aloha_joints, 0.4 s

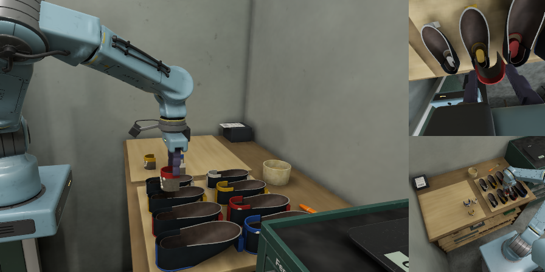R joints 69 50 77 113 -77 79 7, 481 -155 146, -2 0 -100, 2 -100 0, 47. Torso joints 468. Camera 357 -820 416, 29 92 -28, 96 -29 3
[1.211, 0.877, 1.338, 1.969, -1.342, 1.374, 0.127, 0.65, 0.468]

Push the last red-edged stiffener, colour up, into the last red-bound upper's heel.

[1.337, 0.908, 1.292, 1.932, -1.368, 1.362, -0.022, 0.58, 0.468]
